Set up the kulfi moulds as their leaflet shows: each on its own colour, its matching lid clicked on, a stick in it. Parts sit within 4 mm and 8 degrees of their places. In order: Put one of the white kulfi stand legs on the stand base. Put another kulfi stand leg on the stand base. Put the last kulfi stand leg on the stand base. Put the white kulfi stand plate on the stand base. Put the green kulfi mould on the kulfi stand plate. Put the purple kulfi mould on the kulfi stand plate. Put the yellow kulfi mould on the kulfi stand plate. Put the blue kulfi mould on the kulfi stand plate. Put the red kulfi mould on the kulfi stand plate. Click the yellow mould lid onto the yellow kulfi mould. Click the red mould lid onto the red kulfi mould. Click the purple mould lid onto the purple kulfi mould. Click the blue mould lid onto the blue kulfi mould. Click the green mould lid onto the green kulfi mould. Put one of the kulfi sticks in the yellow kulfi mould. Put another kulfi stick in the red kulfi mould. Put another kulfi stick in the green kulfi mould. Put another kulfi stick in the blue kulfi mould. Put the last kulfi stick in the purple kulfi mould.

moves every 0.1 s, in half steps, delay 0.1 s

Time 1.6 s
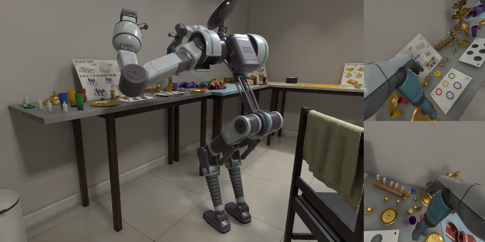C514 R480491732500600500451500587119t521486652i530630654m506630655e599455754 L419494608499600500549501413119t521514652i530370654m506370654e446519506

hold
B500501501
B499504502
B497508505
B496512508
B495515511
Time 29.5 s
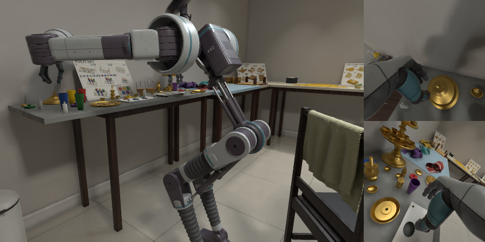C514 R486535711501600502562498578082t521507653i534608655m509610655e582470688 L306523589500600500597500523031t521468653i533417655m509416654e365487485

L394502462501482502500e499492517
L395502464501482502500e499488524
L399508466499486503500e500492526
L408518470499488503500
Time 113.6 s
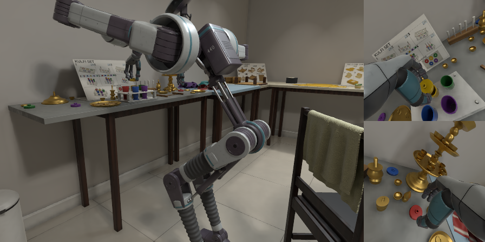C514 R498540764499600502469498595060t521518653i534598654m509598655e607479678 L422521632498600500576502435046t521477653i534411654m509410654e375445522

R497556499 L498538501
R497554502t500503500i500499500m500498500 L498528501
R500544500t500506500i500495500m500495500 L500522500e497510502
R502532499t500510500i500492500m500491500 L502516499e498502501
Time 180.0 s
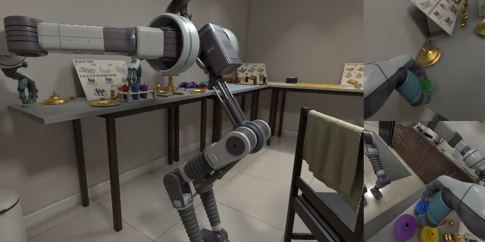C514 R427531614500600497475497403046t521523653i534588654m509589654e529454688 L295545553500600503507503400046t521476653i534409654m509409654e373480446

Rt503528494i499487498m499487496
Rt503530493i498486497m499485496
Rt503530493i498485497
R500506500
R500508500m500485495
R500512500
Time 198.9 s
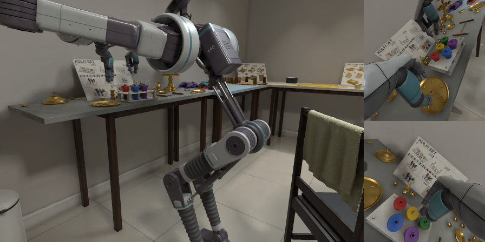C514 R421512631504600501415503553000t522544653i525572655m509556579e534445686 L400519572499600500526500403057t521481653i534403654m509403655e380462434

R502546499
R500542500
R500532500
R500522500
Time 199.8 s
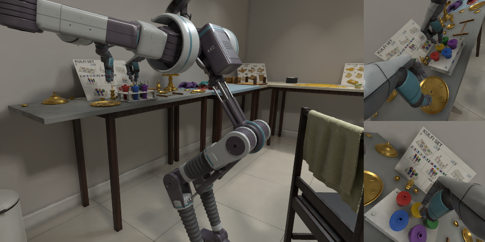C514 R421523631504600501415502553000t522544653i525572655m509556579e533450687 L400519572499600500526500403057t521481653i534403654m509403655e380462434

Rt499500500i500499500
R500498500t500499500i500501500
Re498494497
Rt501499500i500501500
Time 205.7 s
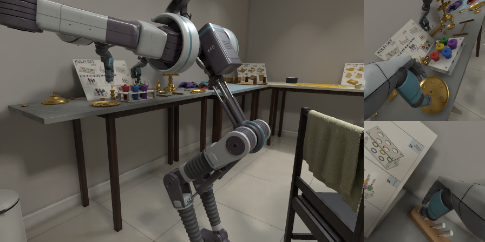C514 R406533726499600500417500556000t522545653i524575654m509555591e541465691 L400519572499600500526500403057t521481653i534403654m509403655e380462434

Rt501510497i502490497m500500496
R500494500i501490497m500500496
R500464500m500500496
R502432496m500500496
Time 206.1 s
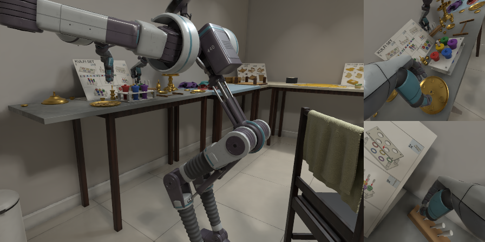C514 R406530726499600500417500556000t522546653i524574654m509554586e542465691 L400519572499600500526500403057t521481653i534403654m509403655e380462434

R505416478e511466495
R509420451m500500496e516462495
R512444420499498498500e521470496
R518470400499496498500m500500496e529482497
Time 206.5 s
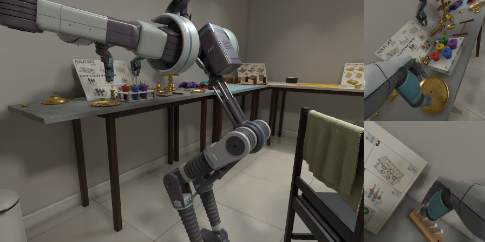C514 R408515716499600500417499556000t522546653i524574654m509554582e545458690 L400519572499600500526500403057t521481653i534403654m509403655e380462434

R520488389e528488498
R522490387497496499500e525488498
R518488385m500502499e518488498
R517490384497496499500e511490498
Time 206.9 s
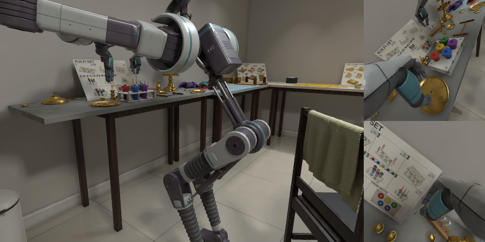C514 R412512693499600500416499554000t522546653i524574654m509555579e551456690 L400519572499600500526500403057t521481653i534403654m509403655e380462434

R512488384497496499500e502482496
R509488384496494501500e495484496
R505486384e485480496
R502488384497496499500e475480495
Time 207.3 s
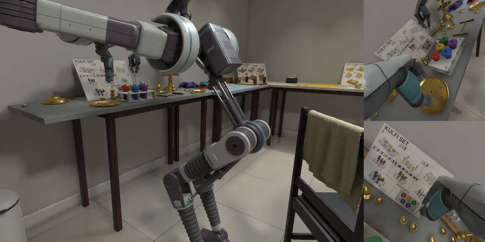C514 R415510670498600498414499551000t522546653i524574654m509556578e550453689 L400519572499600500526500403057t521481653i534403654m509403655e380462434

R498488384497494499500e464476493
R493488385e457478493
R489484385497496499500e450470490
R488484383497496499500e442466485
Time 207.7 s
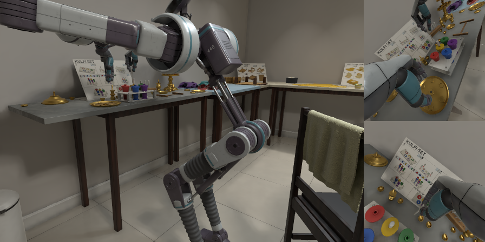C514 R414507646498600497413499549000t522546653i524574654m509556578e542447687 L400519572499600500526500403057t521481653i534403654m509403655e380462434

R486484385497496499500e436466483
R485486390497496499500e432470480
R486488406e439472480
R489490428e449478481
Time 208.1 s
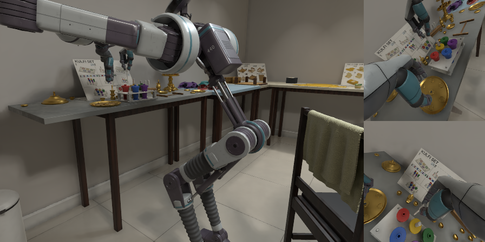C514 R411504623498600496412500547000t522546653i524574654m509556578e528441683 L400519572499600500526500403057t521481653i534403654m509403655e380462434

R492494459e472488490
Re491496497
hold
hold
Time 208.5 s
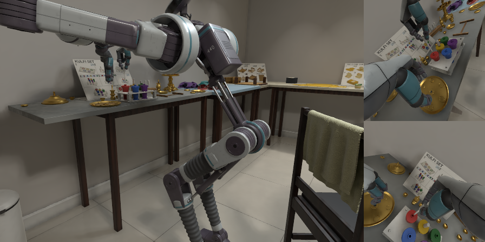C514 R410503618498600496412500547000t522546653i524574654m509556578e524439682 L400519572499600500526500403057t521481653i534403654m509403655e380462434

hold
hold
R502508499499498503500
R503516498501498504500
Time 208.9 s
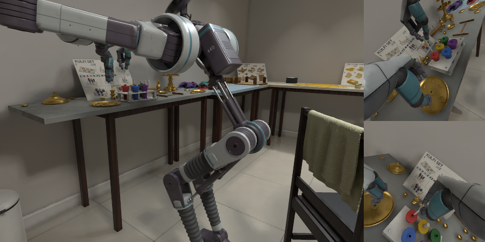C514 R410504618497600496411500546000t522546653i524574654m509556578e525439682 L399519572499600500526500403057t521481653i534403654m509403655e380462434

hold
R500504500
hold
hold
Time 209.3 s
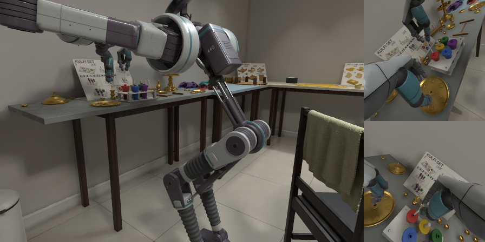C514 R410505618496600496411498546000t522546653i524574654m509556578e525441683 L400519572499600500526500403057t521481653i534403654m509403655e380462434

R502504499
R502510499
R502514499
R500518500
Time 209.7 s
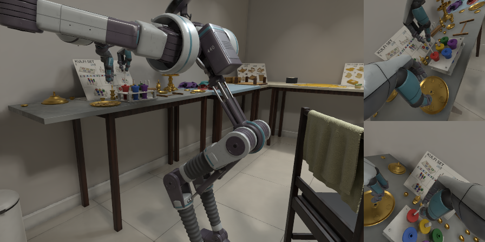C514 R411507618496600496411498546000t522546653i524574654m509556578e525441683 L400519572499600500526500403057t521481653i534403654m509403655e380462434

R500526500
R500538500e492514503
R500546500e492512503
R500546500
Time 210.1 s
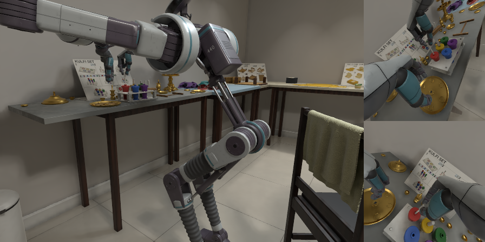C514 R410514618496600496411498546000t522546653i524574654m509556578e523444684 L400519572499600500526500403057t521481653i534403654m509403655e380462434

R500544500
R500542500
R500532500
R500524500
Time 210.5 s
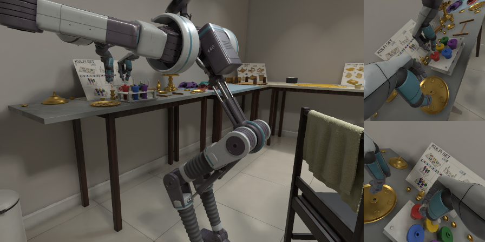C514 R410523618496600496411499546000t522546653i524574654m509556578e522449685 L400519572499600500526500403057t521481653i534403654m509403655e380462434

hold
hold
hold
Rt501507498i501493498
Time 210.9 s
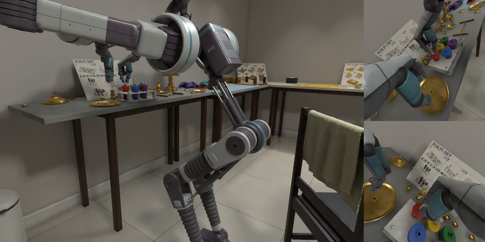C514 R410524618496600496411498546000t522546653i524575654m509556578e521450685 L400519572499600500526500403057t521481653i534403654m509403655e380462434

R500500500t500502499i500497499
Rt500499500i500501500
hold
Ri500501500
Rt500499500i500501500
Rt500497500i499503500
R500496500t500495500i499505500
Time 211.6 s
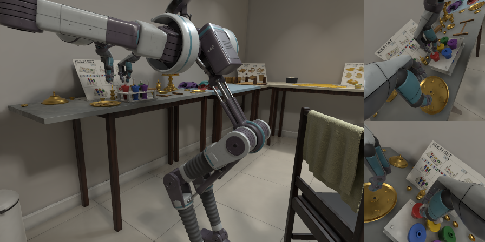C514 R410524618496600496411498546003t521544653i524577654m509556579e521450685 L400519572499600500526500403057t521481653i534403654m509403655e380462434

R500474500i499504500m500499501
R501452504t500496500i500501500m500498505e514474496
R502444528500502500500t500494500i500503500m500500507e531472499
R504454557i500502500m500500507e547486505
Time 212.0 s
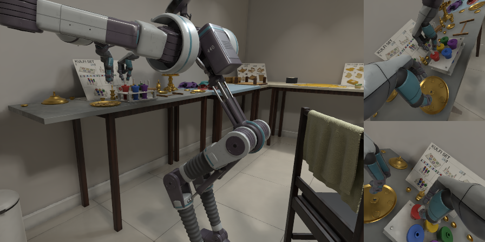C514 R410517619496600496411498546009t521539653i523581654m509555581e524446684 L399519572499600500526500403057t521481653i534403654m509403655e380462434

R507474587500502500500i500501500m500500504e561504512
R509496604500504500500m500500503e562518514
R507508613502506499500m500500503e560524515
R506508611e557524513
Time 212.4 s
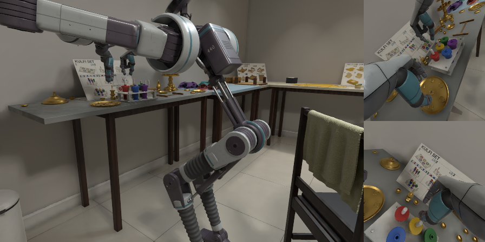C514 R412513637496600496412499548014t521534653i523582654m509555587e537448687 L400519572499600500526500403057t521481653i534403654m509403655e380462434

R507506608502504499500m499500503e550522510
R507506608502506499500m499500503e547522510
R508508610502506499500e540520507
R508508610502506499500m500500502e537516505
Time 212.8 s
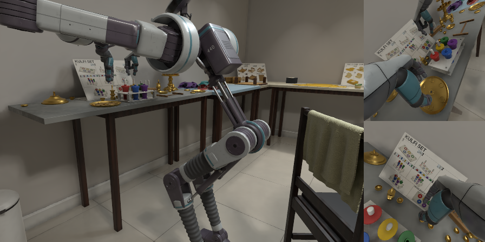C514 R413515659497600497414499551014t521534653i523582654m508555591e547453689 L400519572499600500526500403057t521481653i534403654m509403655e380462434

R507506608502506499500e531512503
R508506610502506499500m500500501
R508506610502506499500
R508508610502508499500e514514503
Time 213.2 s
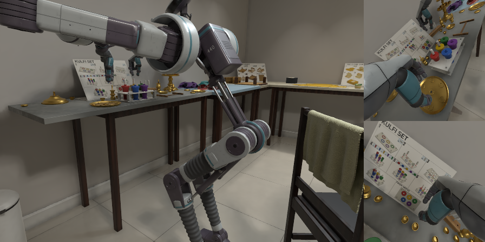C514 R415516682498600497416500554014t521534653i523582654m508555592e553456690 L400519572499600500526500403057t521481653i534403654m509403655e380462434

R507508608503506498500e508510502
R507506608504506499500e506506501
R508506610503506501500e504512502
R508504610503506501500e497510502
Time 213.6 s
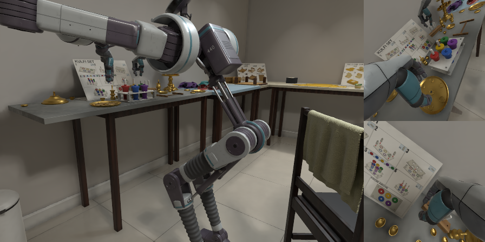C514 R416517705499600499419500558014t521534653i523582654m508555592e554458690 L400519572499600500526500403057t521481653i534403654m509403655e380462434

R508508610e492512503
R507506605503504501500e489508502
R506506589502504499500
R504502567
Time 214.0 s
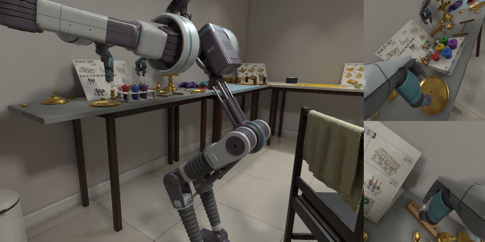C514 R418519727500600499420501561014t521534653i523582654m508555592e552460691 L400519572499600500526500403057t521481653i534403654m509403655e380462434

R502500535503502501500
R501500512
hold
hold
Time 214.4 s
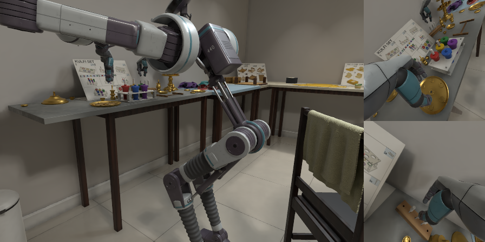C514 R418519734500600500421500561014t521534653i523582654m508555592e551461691 L400519572499600500526500403057t521481653i534403654m509403655e380462434

R490520492
R481540486
R478554485
R486552493t500501500e487512502
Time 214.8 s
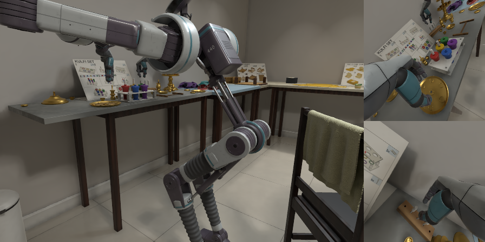C514 R416524732500600500421500561014t521534653i523582654m508555592e548463691 L400519572499600500526500403057t521481653i534403654m509403655e380462434

R495546496t500504500i500497500e494512502
R499532498e498510501
R502520499i500497500e498506501
Rt500503500i500496500
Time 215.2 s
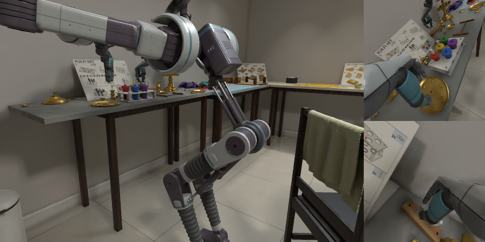C514 R414533731500600500421500561009t521537653i523580655m508555592e547465692 L400519572499600500526500403057t521481653i534403654m509403655e380463434

Rt500503500
Ri500496500
Rt500503500i500496500
Rt500503500
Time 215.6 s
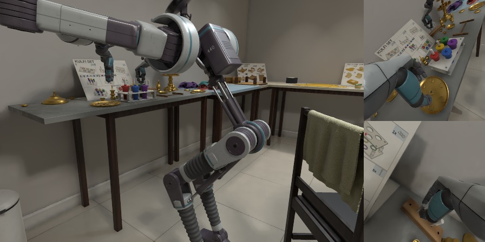C514 R414533731500600500421500561004t521540653i524576655m508555592e547465692 L400519572499600500526500403057t521481653i534403654m509403655e380462434

Ri501496500
Rt500503500i501496500
Rt500502499i500497499
Rt501506498i501494498m500499496
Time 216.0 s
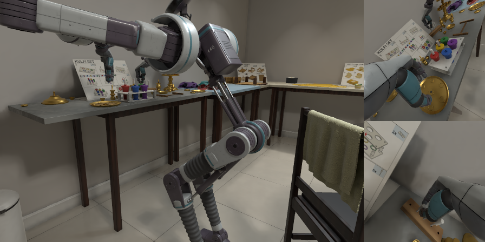C514 R414533731500600500421500561002t521542653i524573655m508555592e547465692 L400519572499600500526500403057t521481653i534403654m509403655e380462434

Rt501507498i501493498
Rt501508498i501493498
R500494500i501492498m500500496
R500466500t501508498
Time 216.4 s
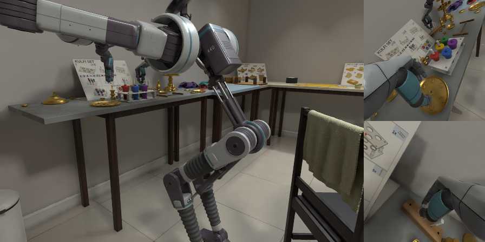C514 R414533731500600500421500561000t522543653i524572655m508554589e547465692 L400519572499600500526500403057t521481653i534403654m509403655e380462434

R499434496t501509498m500500496
R505424475i502491497m501500496e514472496
R509434448500498500500e523468495
R516454422t501510497i502490496m500500496
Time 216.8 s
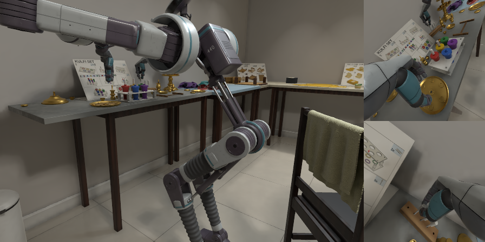C514 R415521728500600500421500561000t522543653i525572655m509554584e550460691 L400519572499600500526500403057t521481653i534403654m509403655e380462434

R519472409497498499500t501511497i501489497m500500496
R519482399497498499500m500501497
R521482397497496499500i501489497m500501498e528486496
R520482396e526482495
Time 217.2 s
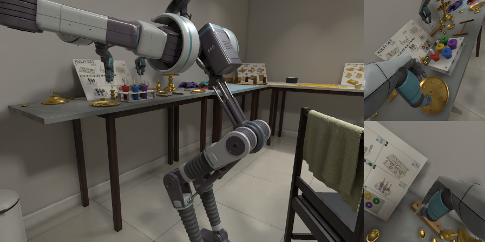C514 R419515709499600500420499560000t521544653i524572655m509555579e557458690 L400519572499600500526500403057t521481653i534403654m509403655e380462434

R520482396497496499500e517488496
R520482396e517486496
R521482397496498501500
R520482396496496501500
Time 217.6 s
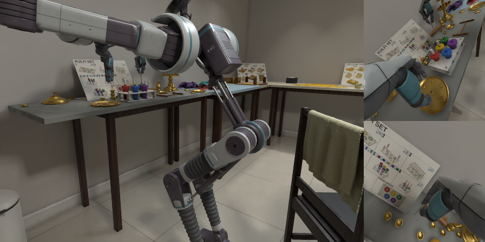C514 R423511687499600499419499558000t521544653i524572655m509555579e561455689 L400519572499600500526500403057t521481653i534403654m509403655e380462434

R520482396
R520482396496496498500e495482496
R519482394e490490499
R519482394e482500502
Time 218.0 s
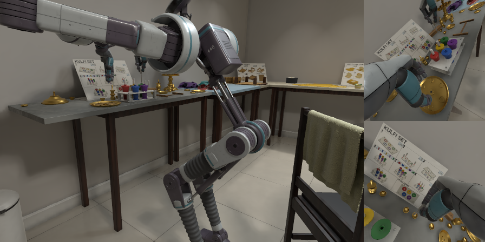C514 R428507666498600498418500557000t521544653i524572655m509555579e561453689 L400519572499600500526500403057t521481653i534403654m509403655e380462434

R518484400497498499500e481494500
R515484418
R511488437499498498500
R506494465499498498500
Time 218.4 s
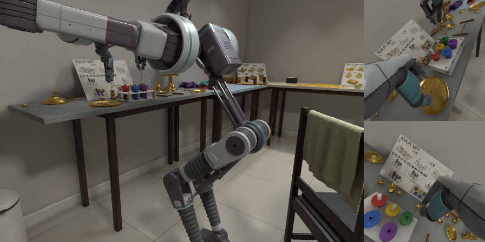C514 R431504647498600497417500556000t521544653i524572655m509555579e557451688 L400519572499600500526500403057t521481653i534403654m509403655e380462434

R501498487
hold
hold
R500508500499500503500
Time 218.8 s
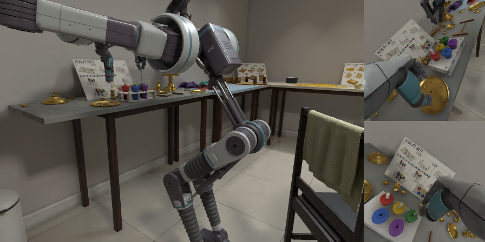C514 R432503644498600497417500555000t521544653i524572655m509555579e557450688 L400519572499600500526500403057t521481653i534403654m509403655e380462434

R502516499501500504500
R502514499
R500506500501500502500
hold
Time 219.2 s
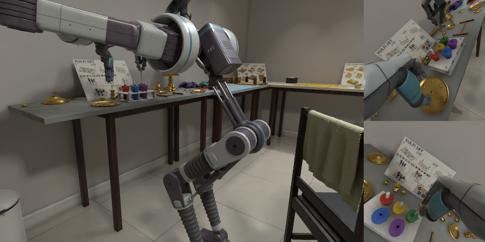C514 R432505644496600497417499555000t521544653i524572655m509555579e557452689 L400519572499600500526500403057t521481653i534403654m509403655e380462434

hold
R500510500
R500522500
R500534500
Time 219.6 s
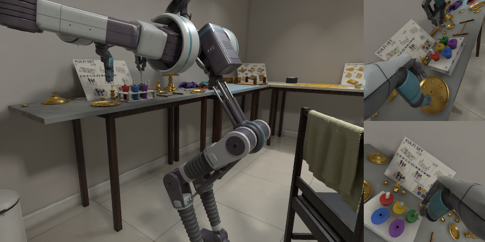C514 R432507644496600497417498555000t521544653i524572655m509555579e557453689 L400519572499600500526500403057t521481653i534403654m509403655e380462434

R500538500t503511497
R500544500e497512502
R500546500
R500544500
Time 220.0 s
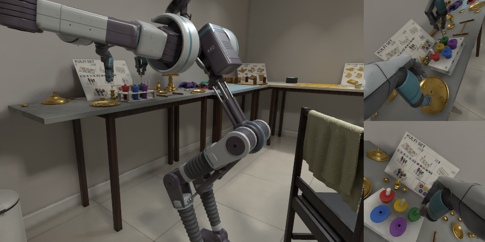C514 R432515644496600497417498555000t522544653i524572655m509555579e557456690 L400519572499600500526500403057t521481653i534403654m509403655e380462434

R500542500
R500534500
R500524500
hold
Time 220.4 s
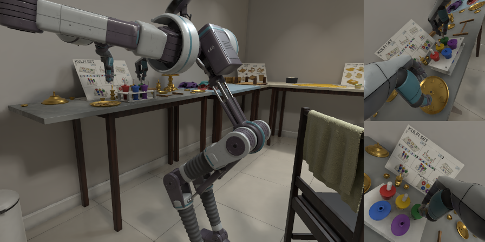C514 R432523644496600497417498555000t522544653i524572655m509555579e556460691 L400519572499600500526500403057t521481653i534403654m509403655e380462434

R500504500
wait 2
R500500500t501508498i501491497
Rt500503499i500497499
Rt500499500i500501500
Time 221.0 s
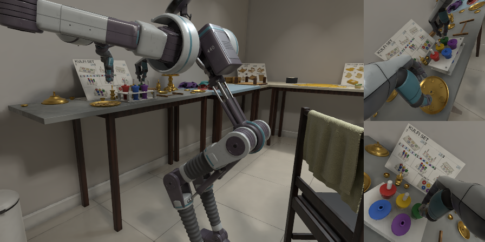C514 R432523644496600497417498555000t522543653i524573655m509555579e556460691 L400519572499600500526500403057t521481653i534403654m509403655e380462434

hold
Rt500499500i500501500
Ri500501500
Rt501497500i500503500
R500496500t500493500i499508499m500500502
R500474500i499506499m500500505e502482496
R499454506t500499500i500501500m500499505
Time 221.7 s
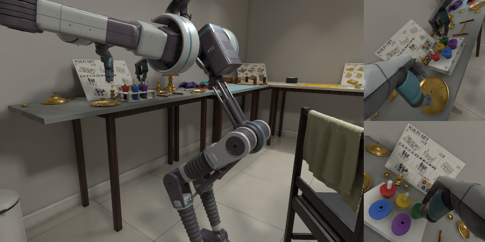C514 R432523644496600497417498555009t522538653i524578655m509555580e556459690 L400519572499600500526500403057t521481653i534403654m509403655e380462434

R499456534t500499500i500501500m500499509
R496474567t500498500i500502500m500500506
R495492597502502499500m500501505
R492502608m500500503e531512499
